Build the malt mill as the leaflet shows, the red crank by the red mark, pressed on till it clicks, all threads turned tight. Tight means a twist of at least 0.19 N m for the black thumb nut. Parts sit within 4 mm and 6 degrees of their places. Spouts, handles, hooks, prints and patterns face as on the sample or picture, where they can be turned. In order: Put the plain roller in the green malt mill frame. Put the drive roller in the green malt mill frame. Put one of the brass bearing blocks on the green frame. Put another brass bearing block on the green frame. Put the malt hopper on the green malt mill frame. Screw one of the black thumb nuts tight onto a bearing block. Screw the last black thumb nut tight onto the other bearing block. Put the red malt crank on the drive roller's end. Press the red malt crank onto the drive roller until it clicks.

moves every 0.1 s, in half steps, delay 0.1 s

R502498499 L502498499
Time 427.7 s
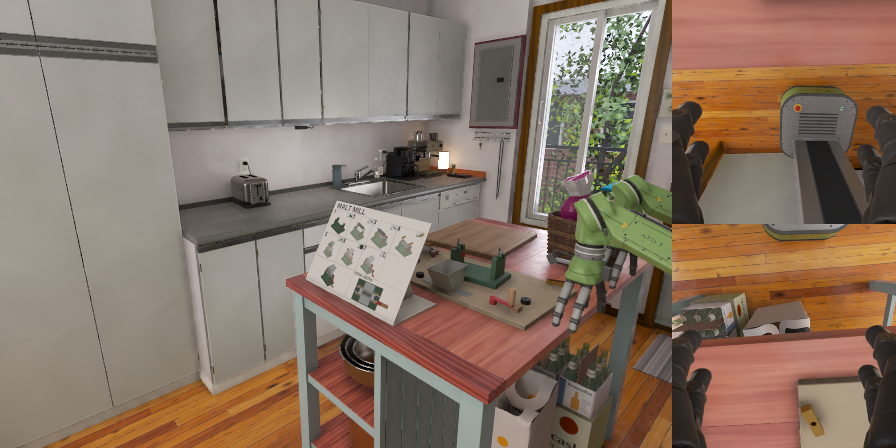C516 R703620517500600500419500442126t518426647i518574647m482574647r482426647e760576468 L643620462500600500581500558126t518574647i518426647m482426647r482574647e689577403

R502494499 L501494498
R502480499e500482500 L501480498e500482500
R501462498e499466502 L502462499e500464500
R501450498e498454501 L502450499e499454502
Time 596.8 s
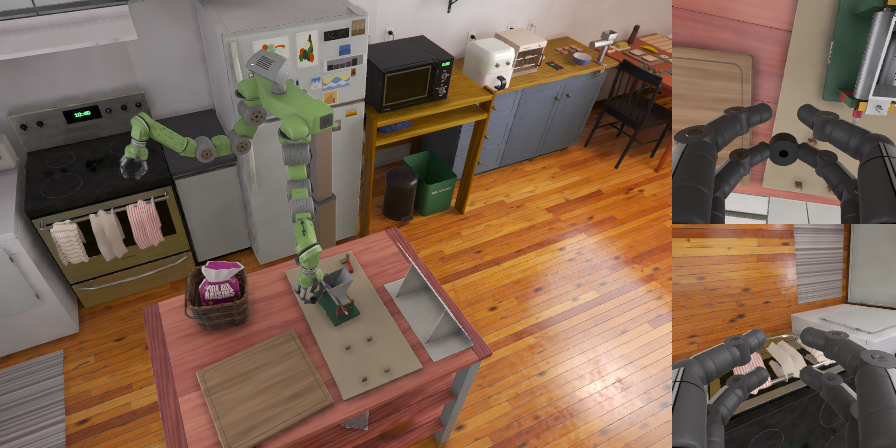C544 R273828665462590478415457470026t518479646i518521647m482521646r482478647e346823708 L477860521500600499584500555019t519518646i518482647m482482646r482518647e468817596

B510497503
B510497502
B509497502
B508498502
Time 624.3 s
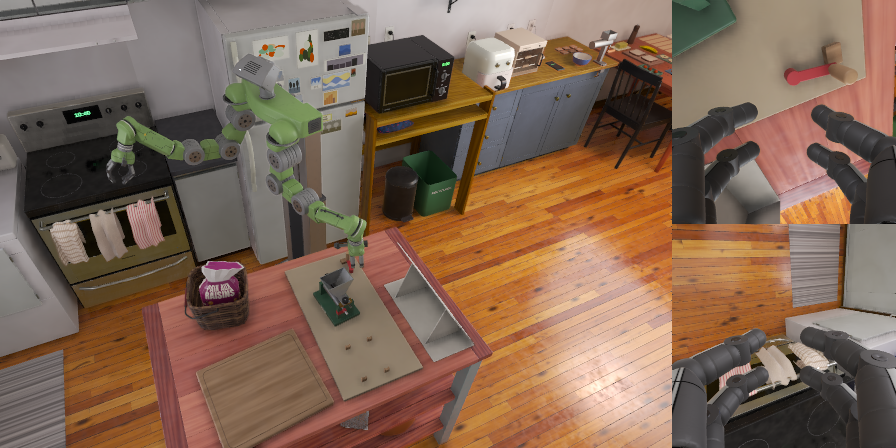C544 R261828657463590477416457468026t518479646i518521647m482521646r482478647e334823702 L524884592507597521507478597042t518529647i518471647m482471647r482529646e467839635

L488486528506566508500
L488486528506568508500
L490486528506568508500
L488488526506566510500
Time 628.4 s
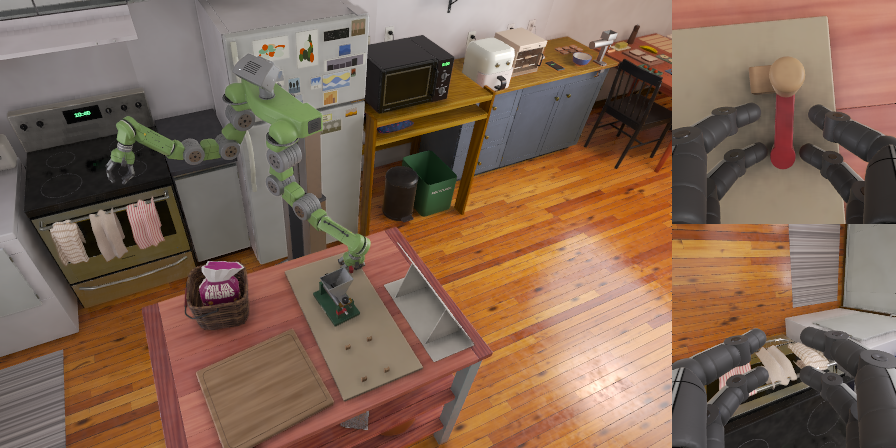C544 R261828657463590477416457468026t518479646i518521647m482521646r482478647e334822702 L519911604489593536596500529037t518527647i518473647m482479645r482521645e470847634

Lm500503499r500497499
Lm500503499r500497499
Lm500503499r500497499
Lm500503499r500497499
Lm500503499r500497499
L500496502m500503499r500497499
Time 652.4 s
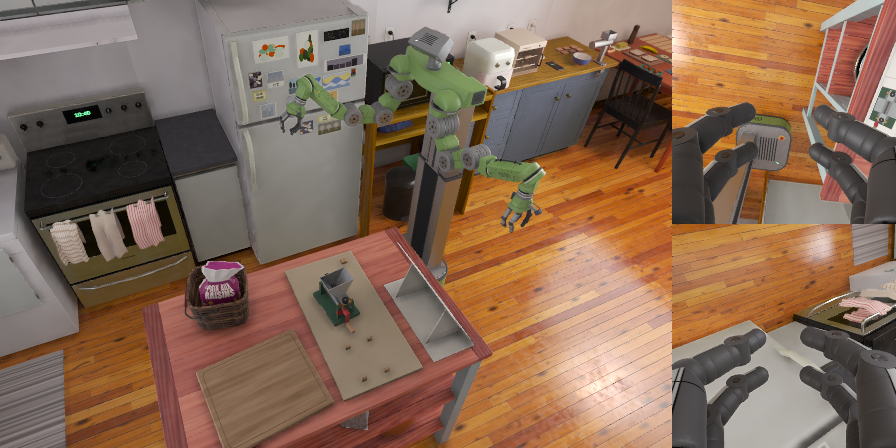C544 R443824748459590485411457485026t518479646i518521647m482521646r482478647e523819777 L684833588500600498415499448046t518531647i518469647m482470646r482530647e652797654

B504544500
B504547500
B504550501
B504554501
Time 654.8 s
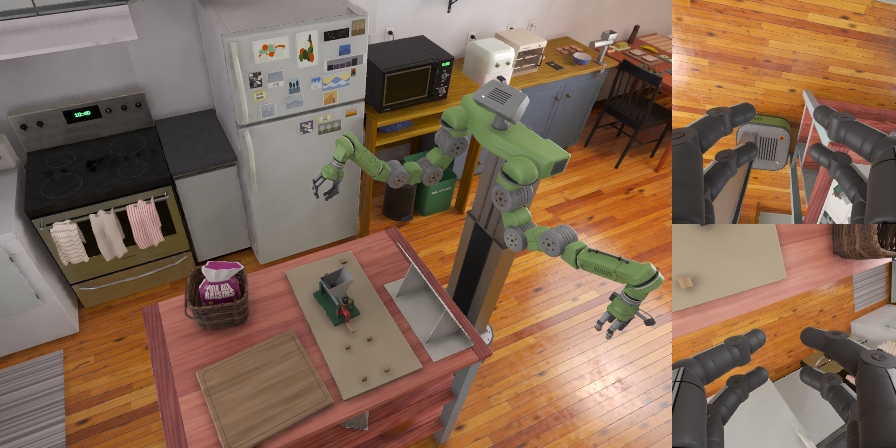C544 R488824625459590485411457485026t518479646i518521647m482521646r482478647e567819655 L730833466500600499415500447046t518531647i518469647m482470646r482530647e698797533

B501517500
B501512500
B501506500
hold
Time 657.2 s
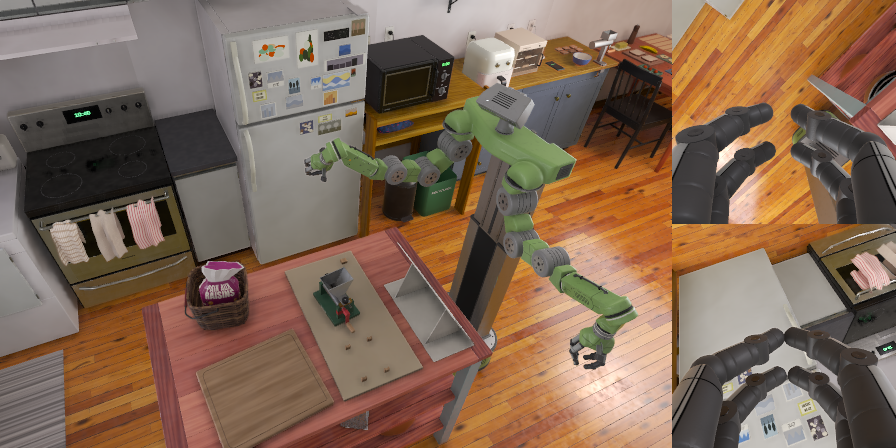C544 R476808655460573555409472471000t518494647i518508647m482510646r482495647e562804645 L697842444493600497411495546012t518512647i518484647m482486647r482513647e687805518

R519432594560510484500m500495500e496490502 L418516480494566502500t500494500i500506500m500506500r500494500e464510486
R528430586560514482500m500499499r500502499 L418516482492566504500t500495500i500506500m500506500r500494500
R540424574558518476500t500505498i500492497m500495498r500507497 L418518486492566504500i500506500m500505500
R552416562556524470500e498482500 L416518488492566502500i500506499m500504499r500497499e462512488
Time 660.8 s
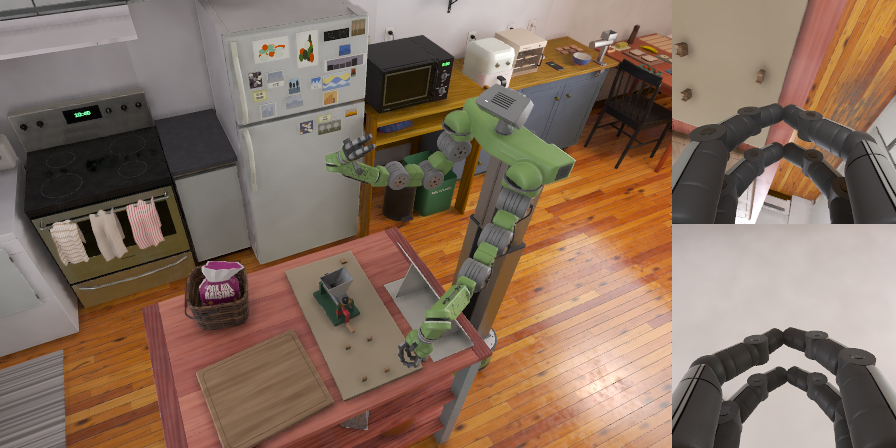C544 R528740590542432440585506552000t518494646i518506646m482509646r482496646e568816651 L562875467473596503550516415000t518505646i518492646m482494646r482506646e626829525

R466584444544542528500 L434516560484564506500
R460592452548538530500 L434518564484564506500
R454594460546534534500 L436518566482562506500
R450596466544534536500e486484506 L438518568482562506500m500503498
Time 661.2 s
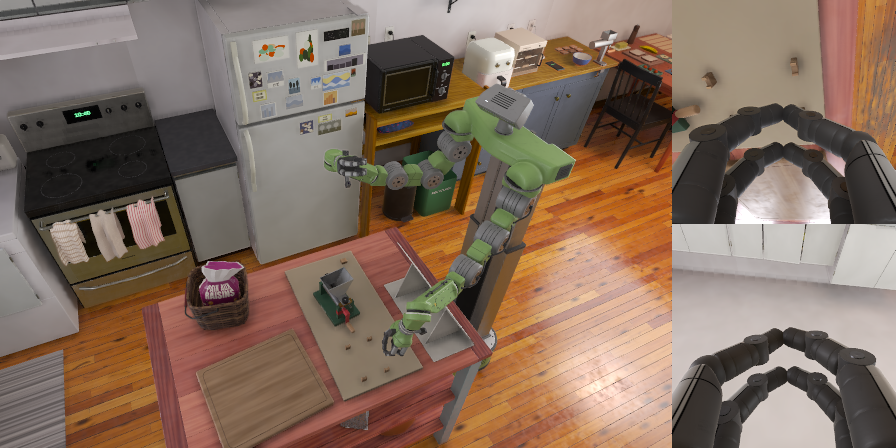C544 R519760578533463413595513530000t518494646i518506646m482509646r482496646e565817653 L547879479471596504506506400000t518505646i518492646m482494646r482506646e620831531

R448596474542534540500 L442518568482564506500
R448596480542534544500 L444516570484564506500r500497498
R448594486540534546500 L446516572482564508500
R446592490540532548500 L448516572482564508500
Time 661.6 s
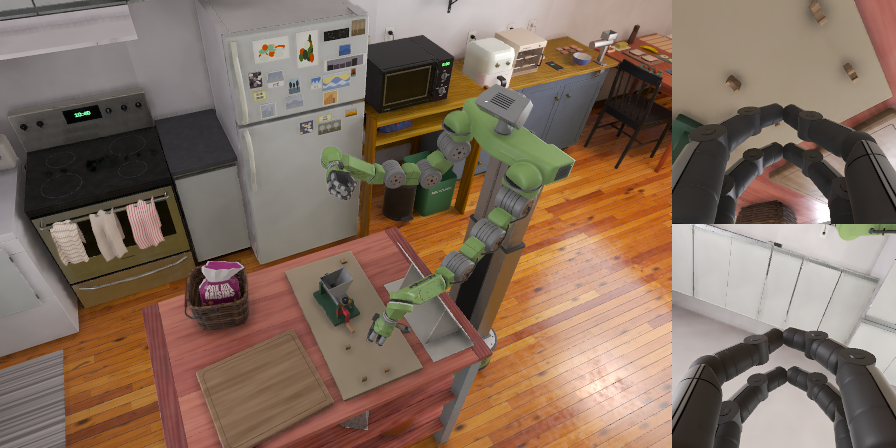C544 R507781573515498401592536513000t518494646i518506646m482509646r482496646e564817654 L535883494469595506461493408000t518505646i518492646m482493646r482506646e615833538

R446594498540528550500 L452518574482562508500i500503499
R448594504540526550500 L454516574482560508500
R448596512540522550500 L460516568484556506500
R450594520542518550500 L466512558486548506500
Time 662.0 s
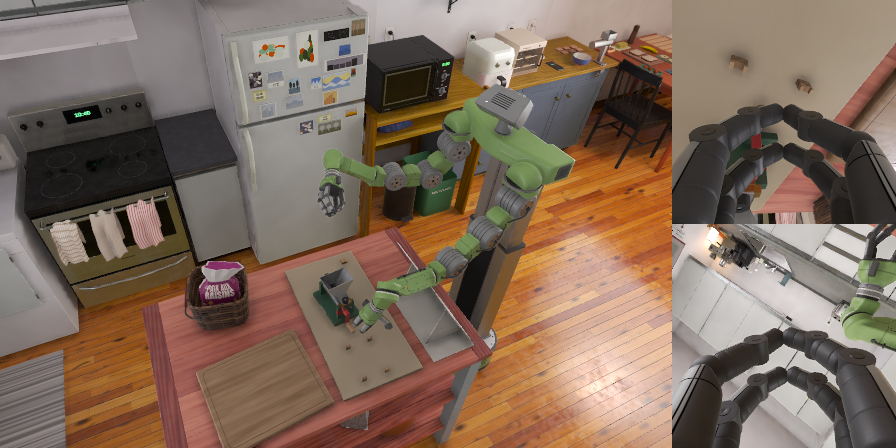C544 R496800573495524403579560511000t518494646i518506646m482509646r482496646e565819653 L525887507468594508429481432000t518505646i518492646m482493646r482506646e612835543

R456598522540514544500 L478506542490534506500
R462598520534512540500 L488504528494520504500
R470604516528510532500 L496500512498510502500
R478608512522508526500
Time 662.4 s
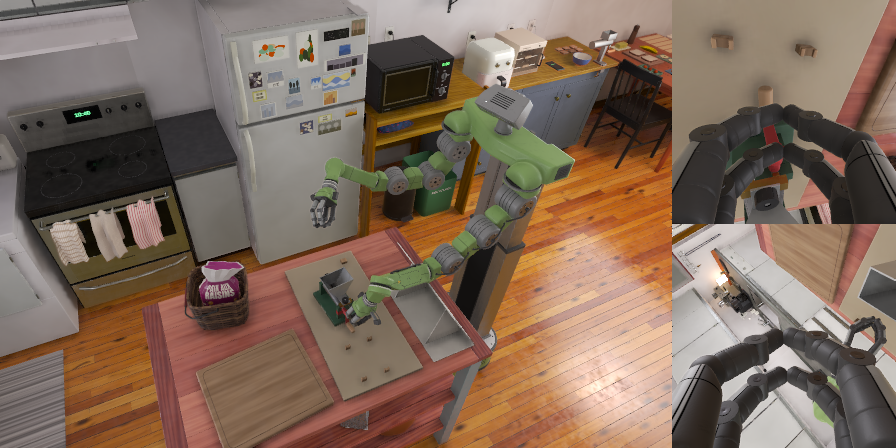C544 R485822577475544414559578523000t518494646i518506646m482509646r482496646e568824653 L520889515467594508417475450000t518505646i518492646m482493646r482506646e609835547

R486612508516506518500t500502499
R492616504510504510500
R496620504504502504500r500503499 L504498502
R500620504
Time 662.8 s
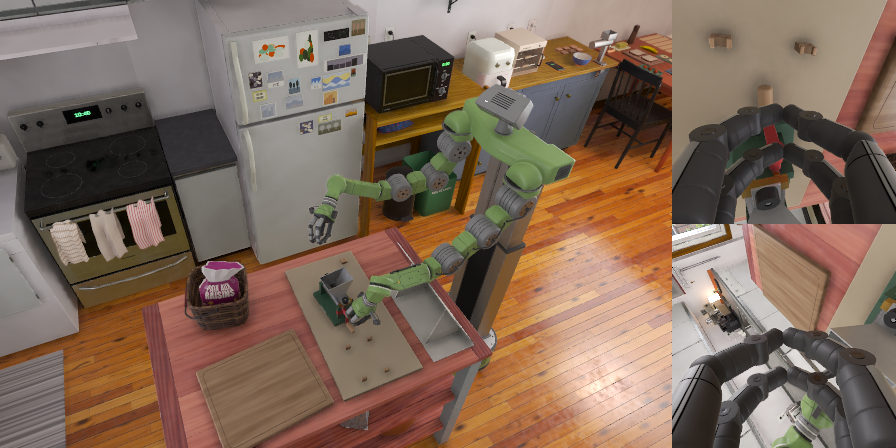C544 R482849579467550420551581530000t518493646i518506646m482509646r482496646e574837653 L520889515467594509416475451000t518505646i518492646m482493646r482506646e609835547

R502620502
R504624502r500503498
R504620502i500497499
R502618502
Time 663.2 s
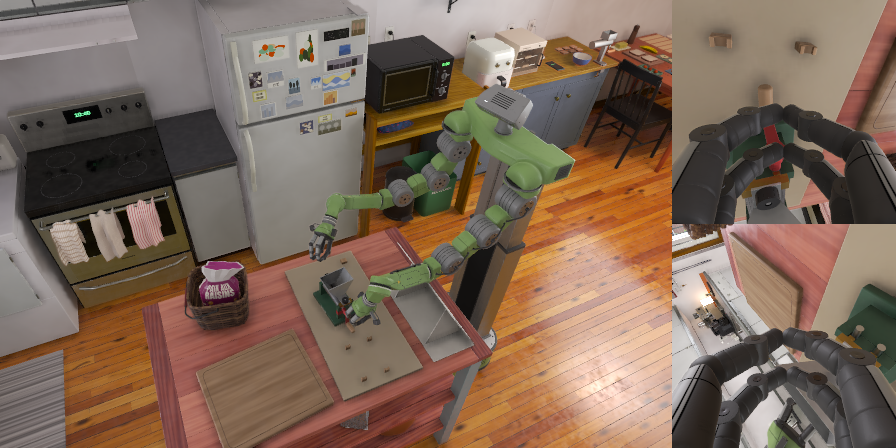C544 R482875579467550420551581529000t518493646i518506646m482509646r482496646e576845654 L520889515467594509417475451000t518505646i518492646m482493646r482506646e609835547

R502608502
R504592502
R504566502
R504538502
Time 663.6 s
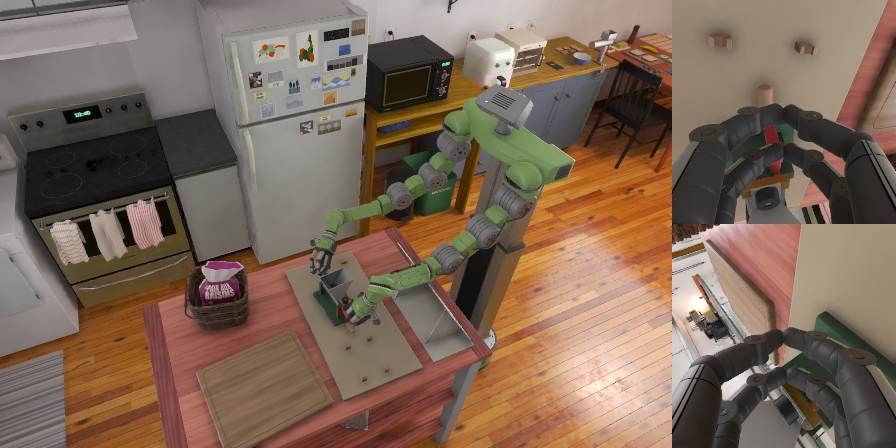C544 R482894579467550420551581529000t518493646i518506646m482508646r482495646e575847654 L520889515467594509417475451000t518505646i518492646m482493646r482506646e609835547

R504514502
R504502502
hold
Lr500496499
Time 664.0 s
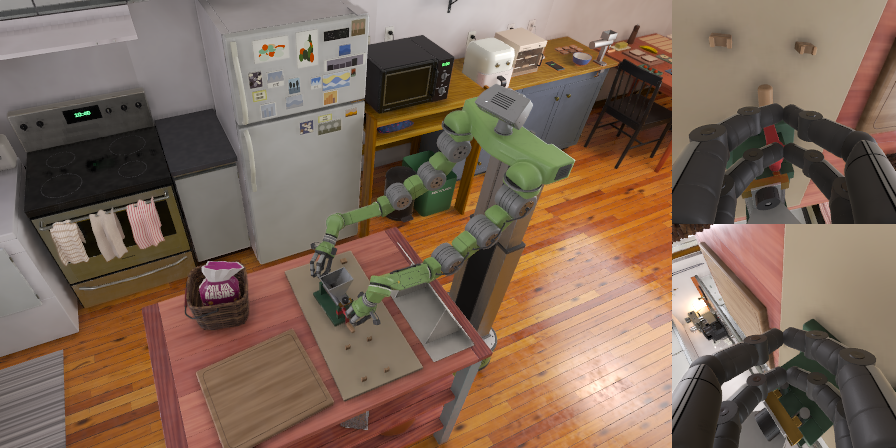C544 R482898579467550420551581529000t518493646i518506646m482508646r482495646e574848653 L520889515467594509417475451000t518505646i518492646m482493646r482506646e609835547

R502498500
hold
L504500502
R504500500i500496498 L502502504
R506506496500500502500 L502506506
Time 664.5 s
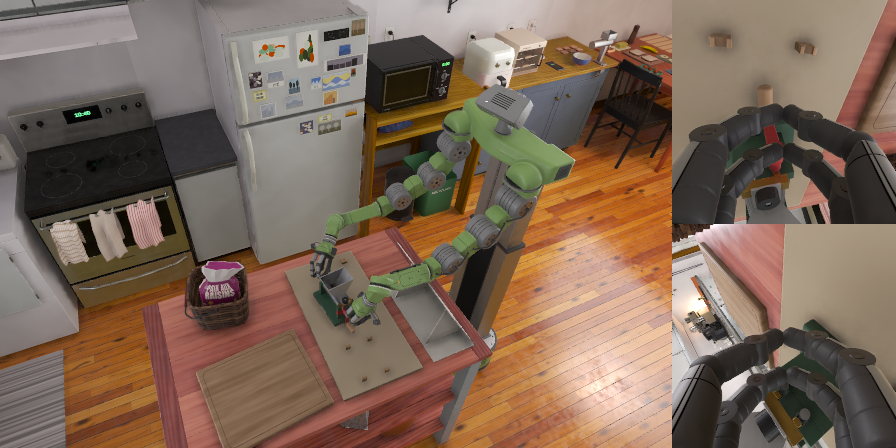C544 R482898579467550420551581529000t518493646i518506646m482508646r482495646e574847653 L520889515467594509417475451000t518505646i518492646m482493646r482506646e609835547

R508510494 L502510508
R510514492 L502516510
R510516490 L500518510
R510518490e490486490 L498518510
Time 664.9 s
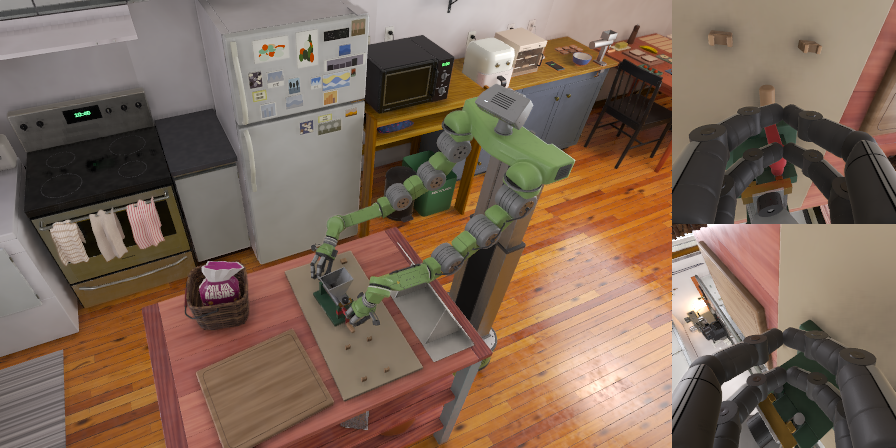C544 R483901577466549420550582529000t518493646i518506646m482508646r482495646e574848652 L520892516467594509416475451000t518505646i518492646m482493646r482506646e609836548

R510516490e488484490 L498516512
R510514490502498500500r500504499e492490490 L500514512
R510510492e494496492 L500512512
R510502492 L498506514
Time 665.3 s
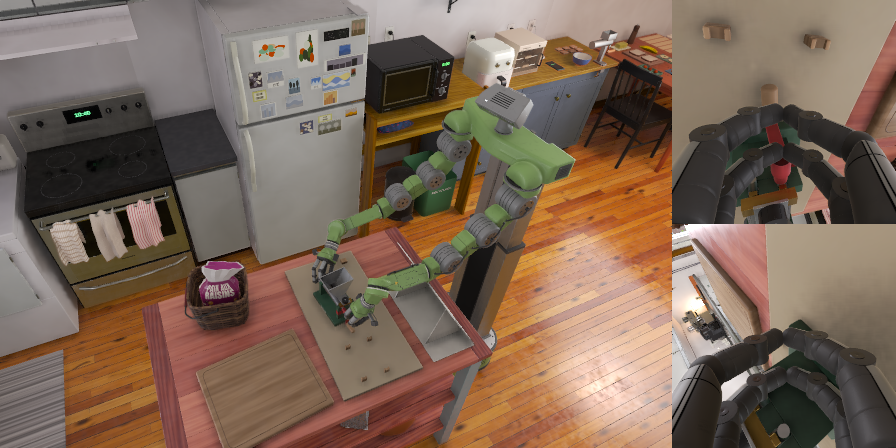C544 R484904575467550420550581530000t518493646i518506646m482508646r482495646e573846651 L519896518467594509416475451000t518505646i518492646m482493646r482506646e609836549

R510500492 L496500516
R510500490r500504498 L496498516
R512498488 L494498516
R514498486i500497499 L492498522r500497498
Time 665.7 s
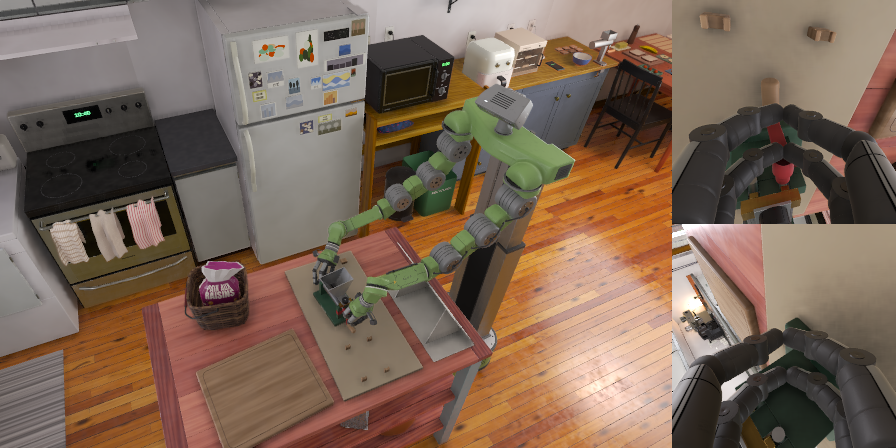C544 R484905574467550420550581530000t518493646i518506646m482509646r482496646e574847650 L518897520467594508417475451000t518505646i518492646m482493646r482506646e608836550

R516500482 L490498526
R518500480 L488498530502500502500
R520498478 L486498534
R522500476r500502499 L484496534r500496499
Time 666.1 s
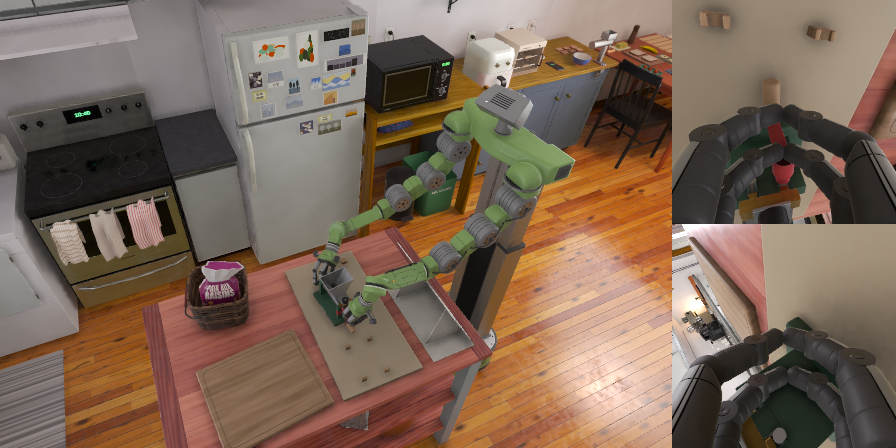C544 R484905573467549420550581529000t518493646i518506646m482509646r482497645e574847650 L518897520468594507417476450000t518505646i518492646m482494645r482507645e608836550

R522500474502498502500 L484496536
hold
R522498472m500497499
hold
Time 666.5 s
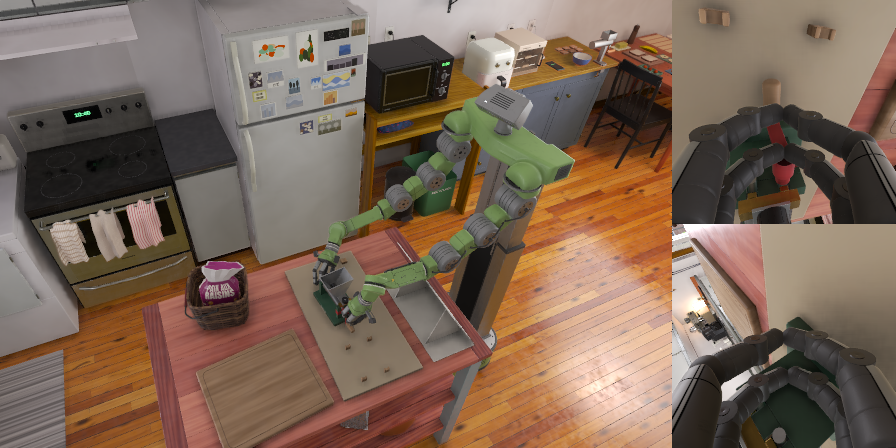C544 R484905574466549419551582528000t518493646i518506646m482509646r482497645e574848651 L517897521468595507417476450000t518505646i518492646m482494645r482507645e607836551

hold
R522498474t500499499i500499499m500499499r500498500 L488498530t500501500i500500499m500500501r500499500
R520498476t500488501i500512501m500510501r500485503 L492498526t500513501i500489501m500488502r500511502
R516498480t500475501i500525501m500522501r500471503 L498496516t500525501i500477501m500474502r500525502
R512498486t500474501i500528501m500525501r500467503 L504496506t500526500i500475501m500470502r500529502
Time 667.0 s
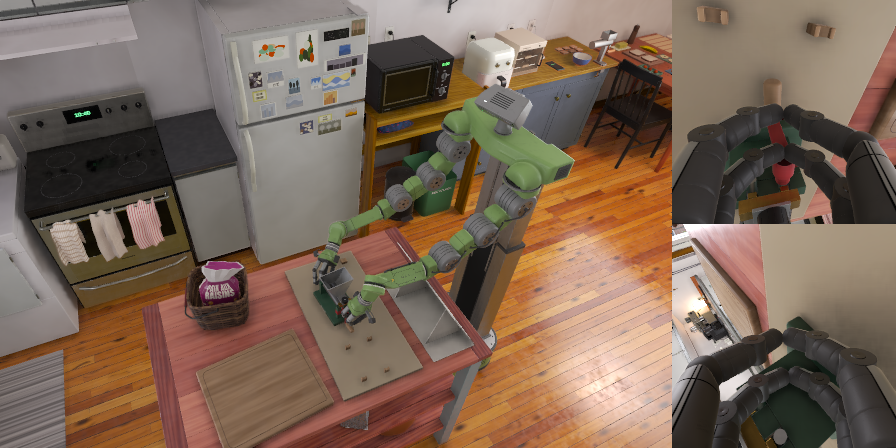C544 R485905574466548419551581528002t518490646i518508646m482511646r482497644e574848651 L517897521468595507417476450002t518509646i518490646m482494645r482508645e607836551

R506492492t500484500i500519500m500523501r500467502 L510492496m500467503r500530502
R504492504m500521501r500474500 L520490488m500471502r500513500
R500492514i500502500m500517501r500487500 L520474476t500501500i500498499m500492500r500503499
R494486520t500500499i500500499m500514500r500501500 L516462476m500502500r500498500
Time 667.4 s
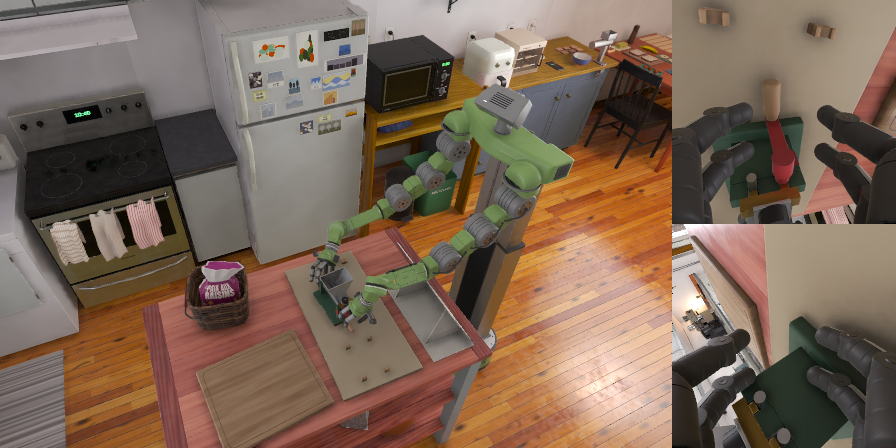C544 R484904574467549419550582529053t518465647i518535647m482531646r482460646e574847651 L519895519467594509417475450052t518534646i518466647m482461647r482537647e609837549

R488470524r500506500 L512454482m500506500r500497500
R484456528t500501500m500502500r500507500 L510450488
R486454526m500494500 L508460494m500503500
R492460522i500499500m500492500 L506474498
